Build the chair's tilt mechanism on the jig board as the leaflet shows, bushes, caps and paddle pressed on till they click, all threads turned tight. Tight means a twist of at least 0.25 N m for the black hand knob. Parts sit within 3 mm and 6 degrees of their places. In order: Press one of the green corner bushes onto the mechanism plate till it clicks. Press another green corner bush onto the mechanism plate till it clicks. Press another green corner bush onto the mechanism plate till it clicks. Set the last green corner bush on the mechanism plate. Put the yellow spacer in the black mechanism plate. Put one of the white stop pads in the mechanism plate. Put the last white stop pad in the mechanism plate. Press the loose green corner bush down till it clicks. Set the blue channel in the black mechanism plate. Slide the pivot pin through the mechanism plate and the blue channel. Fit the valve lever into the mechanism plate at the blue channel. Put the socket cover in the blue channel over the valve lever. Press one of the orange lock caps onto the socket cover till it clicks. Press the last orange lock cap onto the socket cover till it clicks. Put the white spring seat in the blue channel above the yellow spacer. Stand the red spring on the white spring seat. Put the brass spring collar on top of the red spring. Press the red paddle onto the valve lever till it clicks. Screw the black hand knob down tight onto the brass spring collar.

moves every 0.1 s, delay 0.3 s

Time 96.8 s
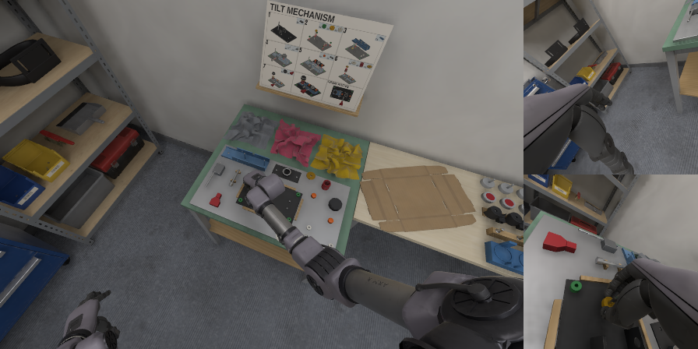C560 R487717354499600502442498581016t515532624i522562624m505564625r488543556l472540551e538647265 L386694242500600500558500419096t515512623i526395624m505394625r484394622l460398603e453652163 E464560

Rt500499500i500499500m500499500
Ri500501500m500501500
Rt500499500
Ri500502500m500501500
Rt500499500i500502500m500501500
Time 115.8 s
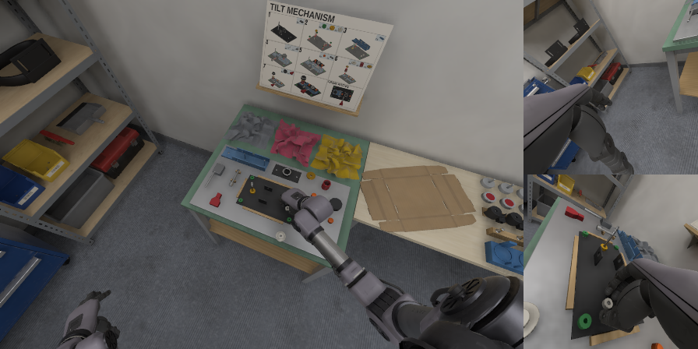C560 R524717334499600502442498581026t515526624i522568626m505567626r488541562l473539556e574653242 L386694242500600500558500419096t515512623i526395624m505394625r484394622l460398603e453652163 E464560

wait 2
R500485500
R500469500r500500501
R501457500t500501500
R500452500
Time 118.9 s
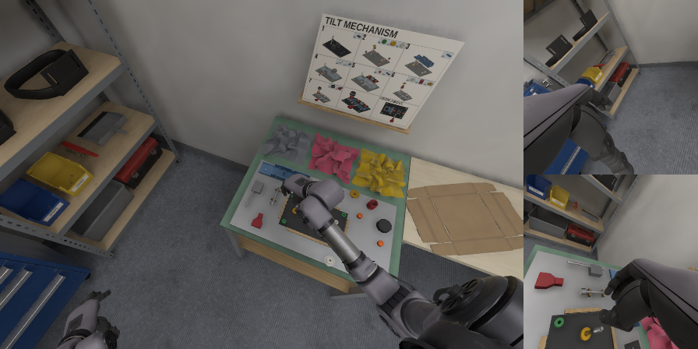C560 R528689336499600502440498580026t515527624i522568626m505567626r489540566l473538559e585651247 L391693242500600500560500420096t515512623i526395624m505394625r484394622l460398603e460651163 E464560

hold
hold
R499508494500489500500t500498500i500502500m500502500
R497516487501477501500
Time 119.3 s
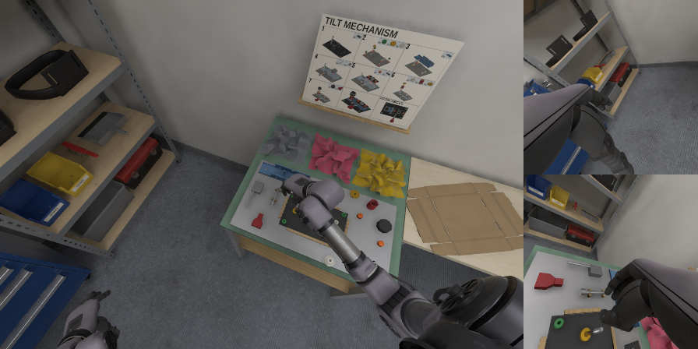C560 R528689336498600502440497580026t515527624i522568626m505567626r489540566l473538559e585651247 L391693242500600500560500420096t515512623i526395624m505394625r484394622l460398603e460651163 E464560

R497522484501472501500
R497524484501471502500
R496526485501470502500
R497527485501471502500
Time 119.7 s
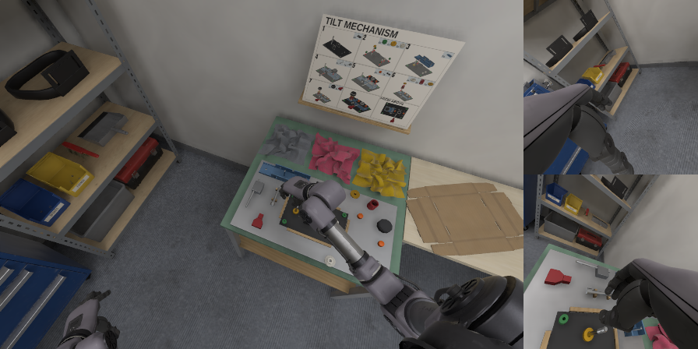C560 R527693333498600502428497569028t515525624i522569626m505569626r489540566l473538559e588650248 L391693242500600500560500420096t515512623i526395624m505394625r484394622l460398603e460651163 E464560

R497524486500475502500
R498520489500480502500
R499512495500489501500
hold
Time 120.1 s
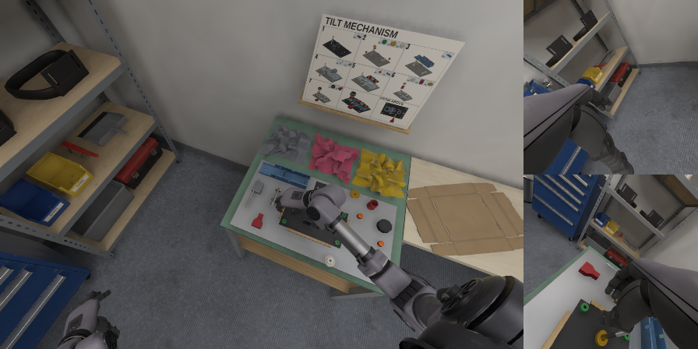C560 R525704327495600502406494532029t515525624i522570626m505569626r489540566l473538559e593649251 L391693242500600500560500420096t515512623i526395624m505394625r484394622l460398603e460651163 E464560

hold
hold
hold
hold
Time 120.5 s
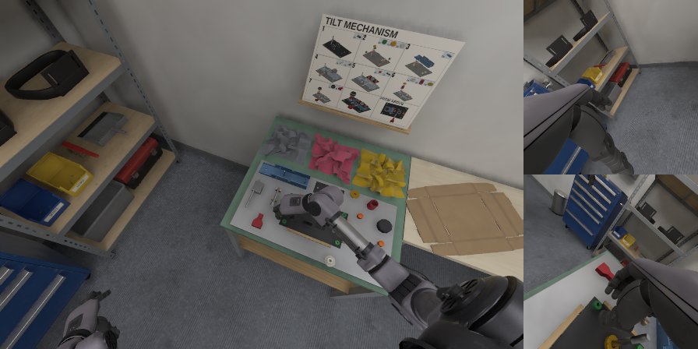C560 R525709324493600501401493515029t515525624i522570626m505569626r489540566l473538559e592648254 L391693242500600500560500420096t515512623i526395624m505394625r484394622l460398603e460651163 E464560

hold
R498508496
R496516493
R496517494
R497513498
R500507501
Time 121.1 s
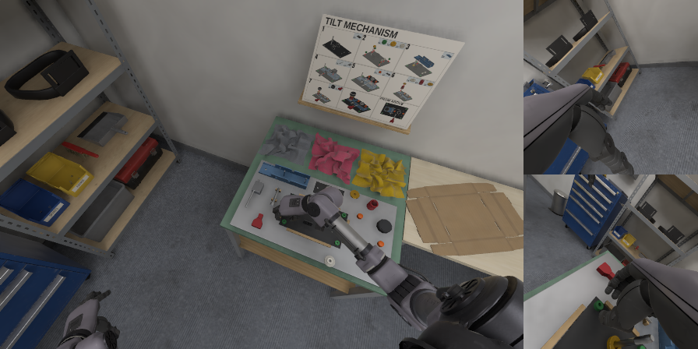C560 R524712323493600501401493515029t515525624i522570626m505569626r489540566l473538559e592649253 L391693242500600500560500420096t515512623i526395624m505394625r484394622l460398603e460651163 E464560

R500502500
hold
hold
Rt500502500i500497500m500498500
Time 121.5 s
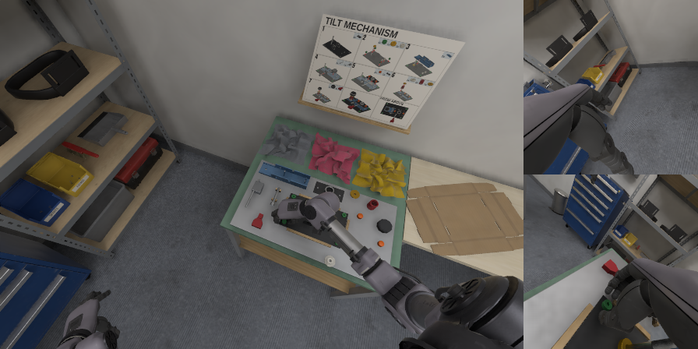C560 R524716322493600501401493515029t515525624i522570626m505569626r489540566l473538559e589650252 L391693242500600500560500420096t515512623i526395624m505394625r484394622l460398603e460651163 E464560

Rt500505500i499494500m500494500
Rt500508500i499491500m500491500
Rt500510500i499494500m500494500
Rt500504500i499494499m500494499
Rt500500499i500498499m500499499
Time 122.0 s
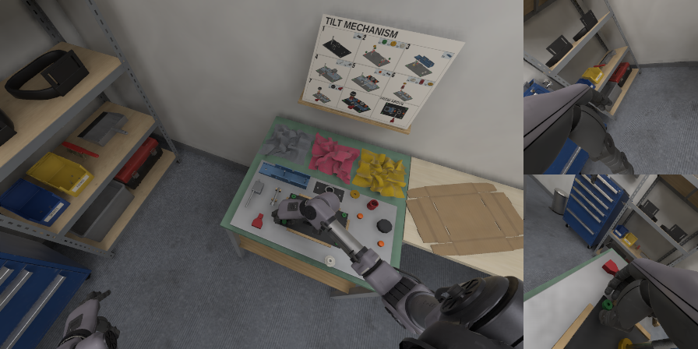C560 R524716322493600501401493515025t515526624i522567626m505567626r489540566l473538559e589650252 L391693242500600500560500420096t515512623i526395624m505394625r484394622l460398603e460651163 E464560

Rt501504498i500497499m500497499r500500498l500500499
Rt501509497i500496499m500496498r500500497l500500497
R500500500500499499500t501510497i500496499m500495498
R499498501499500495500t501510497i500495498m500494497r500500497
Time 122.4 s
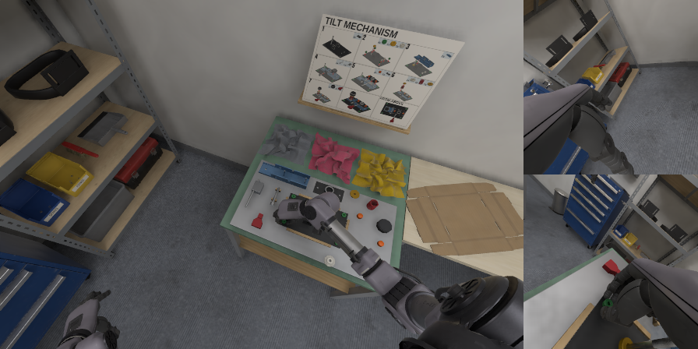C560 R524716322493600501401493515013t515532625i522559625m505560625r489540566l473538559e589650252 L391693242500600500560500420096t515512623i526395624m505394625r484394622l460398603e460651163 E464560

R498495501498500492500r500500497l500500498
Rm500494498l500500498
R500498500500500498500r500500497l500500498
Rl500501498
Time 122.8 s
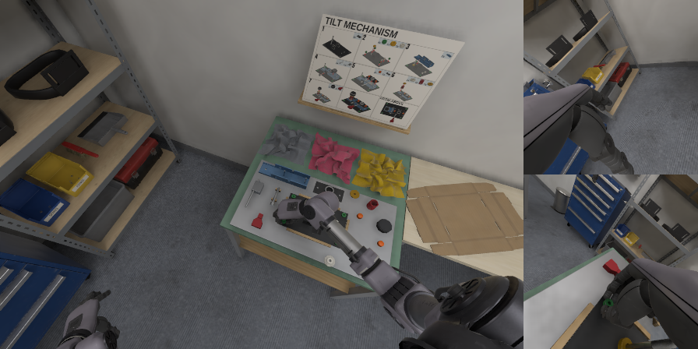C560 R524716322496600501401496515010t515534623i521558625m505559625r489540563l473538556e587650252 L391693242500600500560500420096t515512623i526395624m505394625r484394622l460398603e460651163 E464560

hold
R499500500t500510497i500496499r500501497l500501498
hold
hold
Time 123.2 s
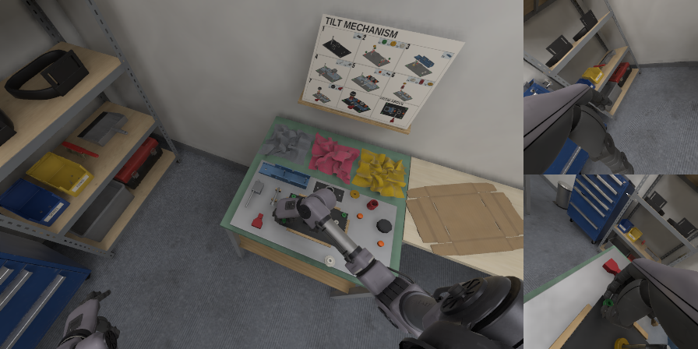C560 R524715322501600500401501515010t515533623i521558624m505559625r489541560l473538554e585651252 L391693242500600500560500420096t515512623i526395624m505394625r484394622l460398603e460651163 E464560

R502502499r500501499l500501498
R503504499
R502504499
R500503500
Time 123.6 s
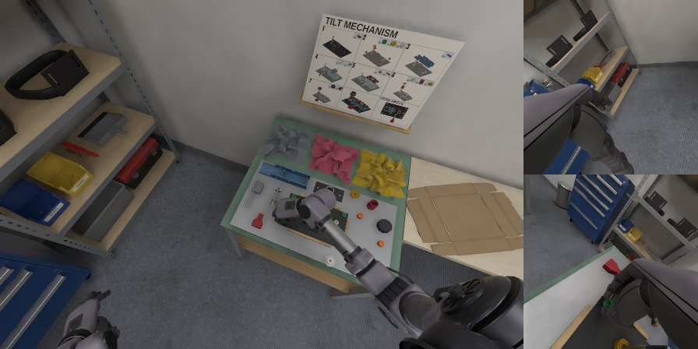C560 R523715322501600500401501515010t515533623i521558624m505559625r488542557l473539552e585651252 L391693242500600500560500420096t515512623i526395624m505394625r484394622l460398603e460651163 E464560

R500502500
R500501500i500495499m500494497r500501499
hold
Rt501511497m500493497
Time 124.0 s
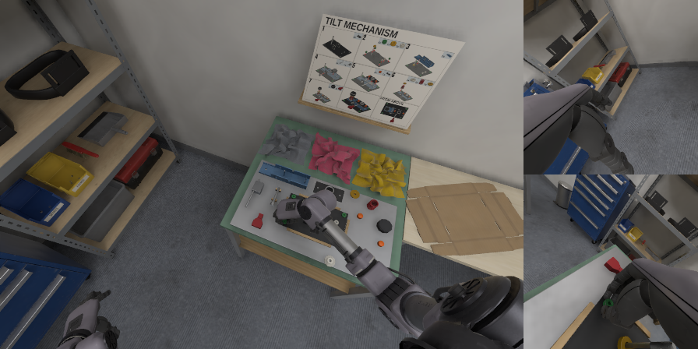C560 R524716322501600500401501514010t515533623i521558624m505559625r488542556l472540551e585651251 L391693242500600500560500420096t515512623i526395624m505394625r484394622l460398603e460651163 E464560

hold
R498500500
R496501501
hold
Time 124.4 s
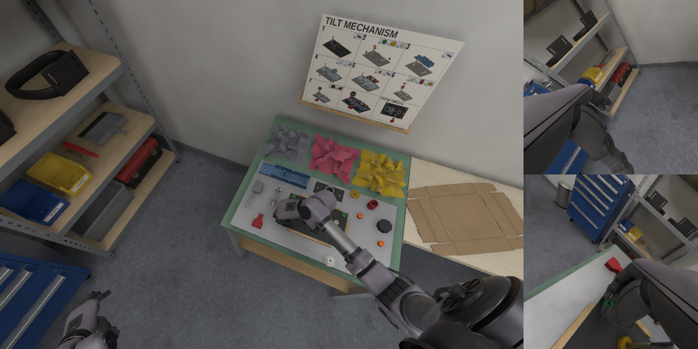C560 R524716322501600500401501515009t515533623i521557625m505559625r488543555l472540551e585651251 L391693242500600500560500420096t515512623i526395624m505394625r484394622l460398603e460651163 E464560

R500501500
hold
R501500500
hold
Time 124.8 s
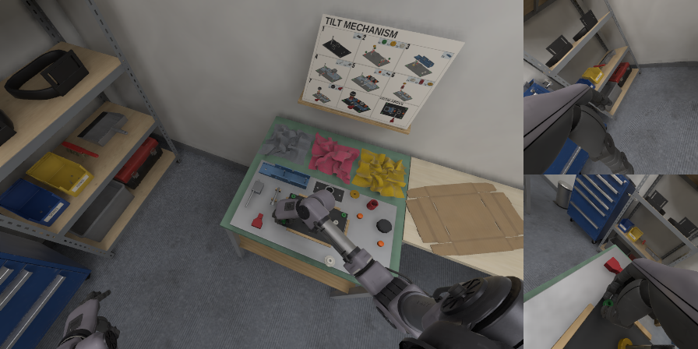C560 R523717322501600500401501514009t515533624i521557625m505558625r488543555l472540551e584651252 L391693242500600500560500420096t515512623i526395624m505394625r484394622l460398603e460651163 E464560

hold
hold
hold
R501500500
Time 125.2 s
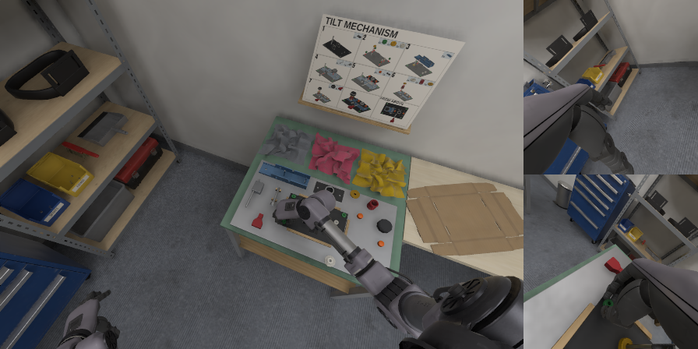C560 R523717322501600500401501515009t515533624i521557625m505558625r488543555l472540551e584651251 L391693242500600500560500420096t515512623i526395624m505394625r484394622l460398603e460651163 E464560

hold
hold
Rt500506498i500498499m500497499
Rt500499500i500499500m500499500
Ri500501500m500501500
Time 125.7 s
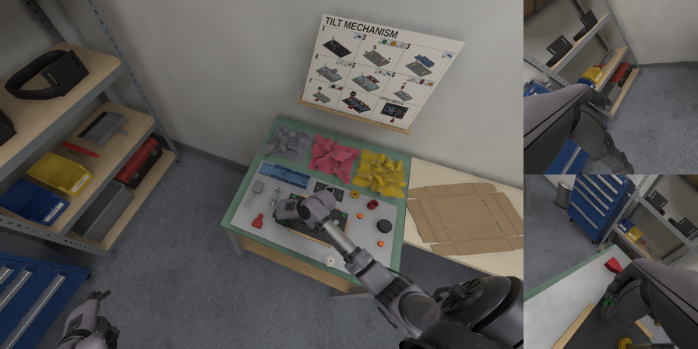C560 R524717322501600500401501515009t515533624i521557625m505558625r488543555l472540551e585651252 L391693242500600500560500420096t515512623i526395624m505394625r484394622l460398603e460651163 E464560

Rt500499500
Ri500501500m500501500
Rt500499500i500502500m500501500
Rt500495500i501506500m500505500r500500501
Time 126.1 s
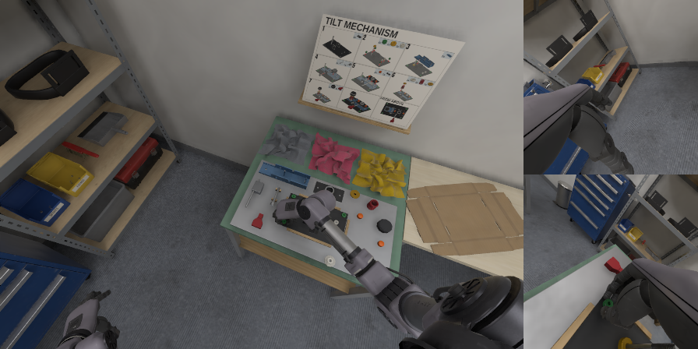C560 R524717322501600500401501515012t515531624i521558625m505559625r488543555l472540551e585651252 L391693242500600500560500420096t515512623i526395624m505394625r484394622l460398603e460651163 E464560

Rt500494500i501510500m500508499r500498505l500499504
Ri501508500m500507500r500499505l500499505
Rt500499500m500503500r500499505l500499506
R500496500500500502500r500499505l500499505
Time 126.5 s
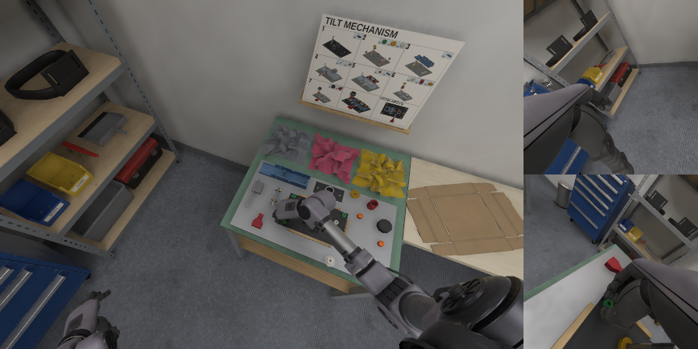C560 R524717322501600500401501515015t515530624i522560625m505561625r488543555l472540551e585651252 L391693242500600500560500420096t515512623i526395624m505394625r484394622l460398603e460651163 E464560

R500489499501500507500r500499505l500499504
R501488499501500507500i500499500r500499504
R502494500r500499502
R500498500500500501500
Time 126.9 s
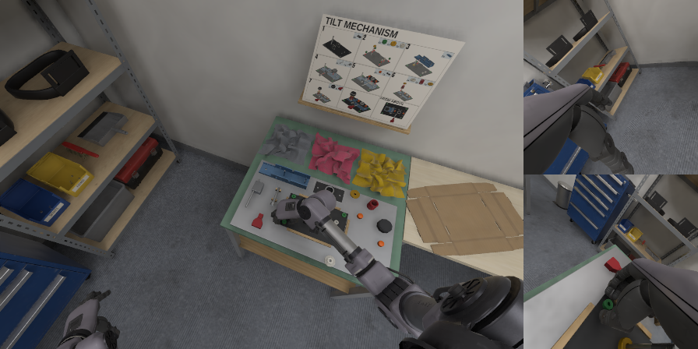C560 R524716322500600500401500515026t515526624i522568625m505568625r488542562l473538557e586651252 L391693242500600500560500420096t515512623i526395624m505394625r484394622l460398603e460651163 E464560

hold
R500500500
Rt500502500i500498500m500497500
Rt500504500i500497500m500496500
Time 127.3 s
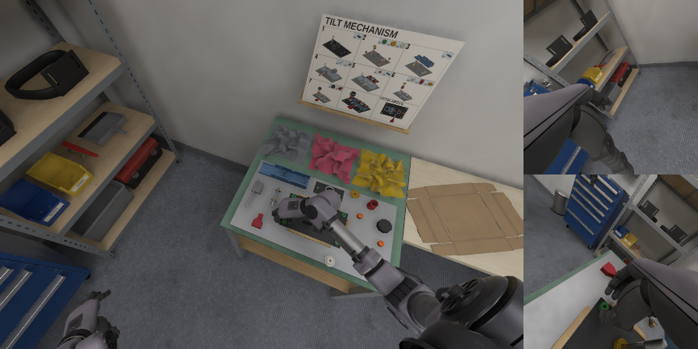C560 R524713321493600501401493514026t515526624i522567625m505567625r489540566l473538559e590649252 L391693242500600500560500420096t515512623i526395624m505394625r484394622l460398603e460651163 E464560

Ri500497500m500496500
Rt500503500i500496500m500496500
Rt500503500m500496500
Rt500503500i500496500m500496500
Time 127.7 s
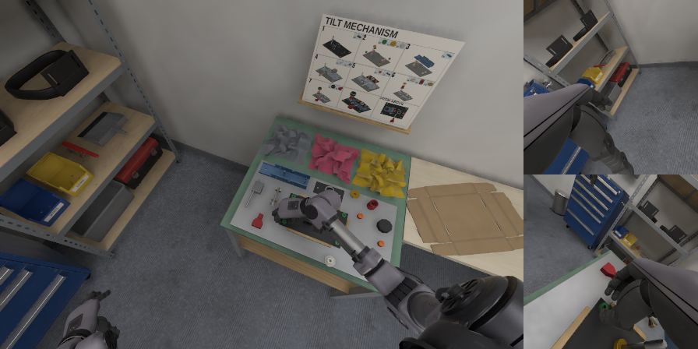C560 R524713322493600501401493514022t515528624i522566625m505565625r489540566l473538559e590649252 L391693242500600500560500420096t515512623i526395624m505394625r484394622l460398603e460651163 E464560

Rt500503500i500496500m500496500
Rt500503500i500496500m500496500
Rt500503500i500496500m500496500
Rt500503500i500496500m500496500
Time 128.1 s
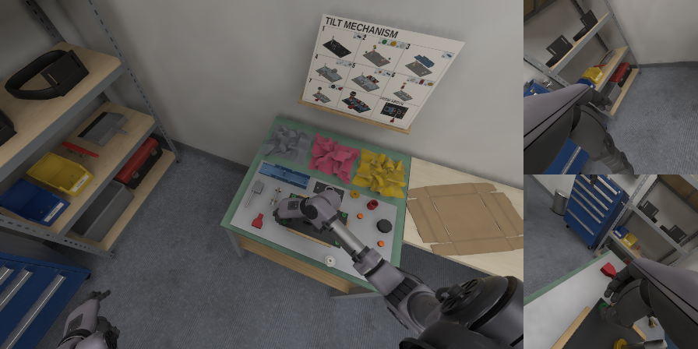C560 R524713321493600501401493514015t515531624i522562625m505561625r489540566l473538559e590649252 L391693242500600500560500420096t515512623i526395624m505394625r484394622l460398603e460651163 E464560

Rt500503500i500496500m500495500
Rt500503500i500496500m500495500
Rt500503500i500496500
Rt500504500i500496500
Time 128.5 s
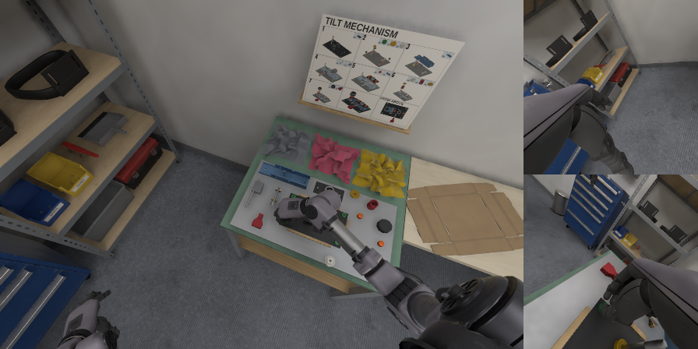C560 R524713321493600501401493514005t515535624i521557625m505556625r489540566l473538559e590649252 L391693242500600500560500420096t515512623i526395624m505394625r484394622l460398603e460651163 E464560

R501502500
R501504501t500504500
R501507501t500505498i500496499m500497499
R501508501t503524489i499486494m500488493r500500498l500500498
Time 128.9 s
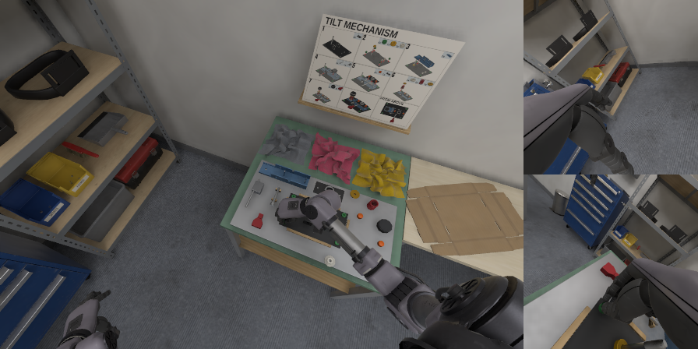C560 R524713321493600501401493514000t515539624i521552625m505551625r489540566l473538559e590649252 L391693242500600500560500420096t515512623i526395624m505394625r484394622l460398603e460651163 E464560

R501510500t505536480i498479490m500482489r500500497
R500515500t504531484i498481491m500487492l500500497
R500517500t503524488i499484493m500492495r500500497
R500517500t502519492i499487495m500496498r500501498l500500498
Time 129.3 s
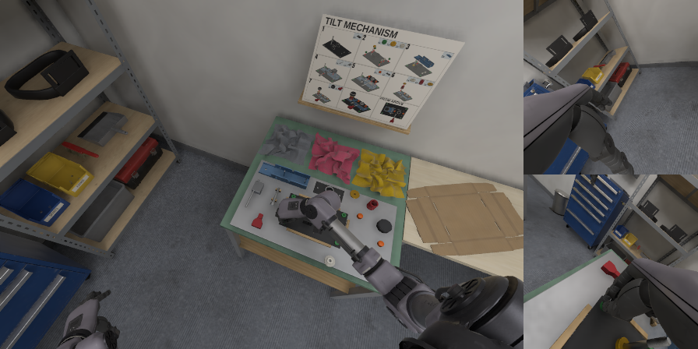C560 R524714322493600501401493515000t515541624i521552626m505548624r489540565l473538559e590649252 L391693242500600500560500420096t515512623i526395624m505394625r484394622l460398603e460651163 E464560

Rt501513495i499490496m500498499l500501499
Rt501508498i499493498m500501501
Rt500505499i500495498m500501501r500500501l500500501
R500512500t500501500i500499499m500504502
R500503498t498485502i502517502m500520503r500499503l500499502
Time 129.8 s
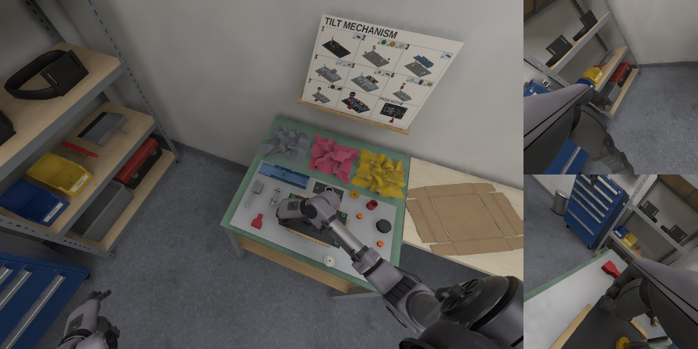C560 R524715322493600501401493514000t515542623i521552626m505545623r489541561l473538555e589650252 L391694242500600500560500420096t515512623i526395624m505394625r484394622l460398603e460651163 E464560

R500494499t498467502i503533501m500537502r500499504l500499503
R502486502t499462501i503533500m500538500
R503482505i502525497m500526498l500500502
R502482505
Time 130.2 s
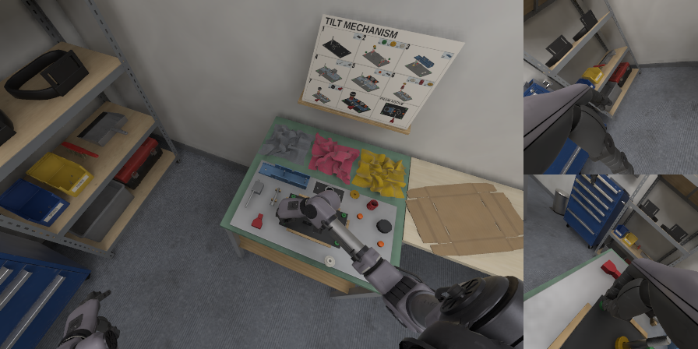C560 R524715322494600501401494514000t516541624i521553626m505551625r489541562l473538557e589650252 L391693242500600500560500420096t515512623i526395624m505394625r484394622l460398603e460651163 E464560

R501486503m500504500
Ri500502499
hold
hold
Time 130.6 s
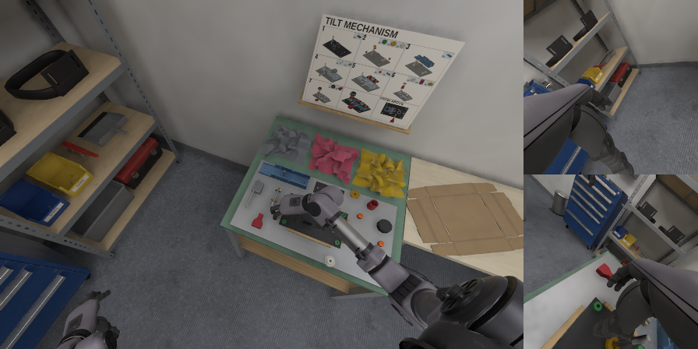C560 R525708323493600501401493515069t515504625i524588626m505589625r489540566l473538559e593648254 L391693242500600500560500420096t515512623i526395624m505394625r484394622l460398603e460651163 E464560

hold
R500500500
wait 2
R495497512500512500500
R491495524500524499500
R489495531500530499500
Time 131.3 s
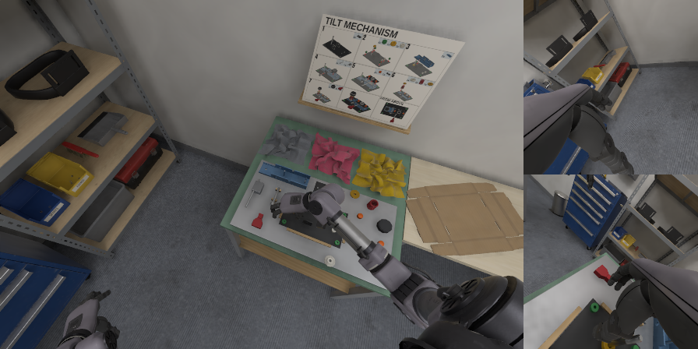C560 R525706324493600501401493514072t515503625i524590625m505591626r489540566l473538559e594648254 L391693242500600500560500420096t515512623i526395624m505394625r484394622l460398603e460651163 E464560

R489496533500532499500
R491497535500534499500
R493498535500534499500
R496498535500534499500
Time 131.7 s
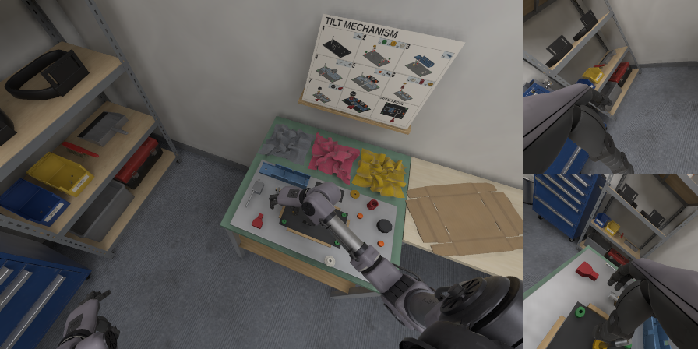C560 R522705332495600502409494542072t515503625i524590625m505591626r489540566l473538559e587650253 L391693242500600500560500420096t515512623i526395624m505394625r484394622l460398603e460651163 E464560

R499498534500534498500
R503498534500535498500
R506498534500534499500
R509498533500534499500
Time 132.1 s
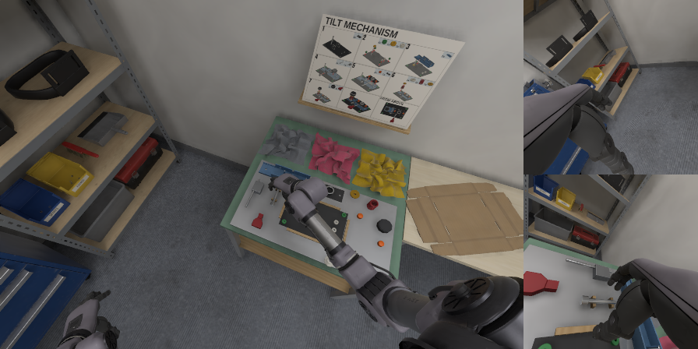C560 R519704347497600502440496580072t515503625i524590625m505591626r489540566l473538559e573652255 L391693242500600500560500420096t515512623i526395624m505394625r484394622l460398603e460651163 E464560

R512498533499534499500
R514501533499534499500
R515506532500532499500
R512514524500524499500
